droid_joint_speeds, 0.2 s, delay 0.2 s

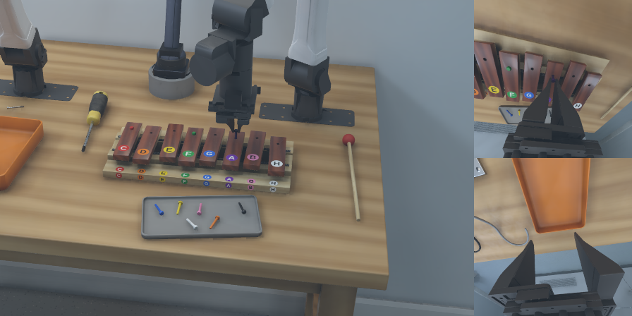R joints 1 24 74 80 91 0, 399 -297 127, 3 -1 -100, -1 100 -1, 75. L joints 30 0 117 63 91 31, 248 169 67, 2 2 -100, -3 100 2, 8. Camera 1522 289 816, -84 -8 -54, -11 99 4

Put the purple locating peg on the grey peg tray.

[0.00, 0.00, 0.00, 0.00, 0.00, 0.00, 0.00, 0.00, -0.05, -0.16, 0.18, 0.00, 0.00, 0.92]
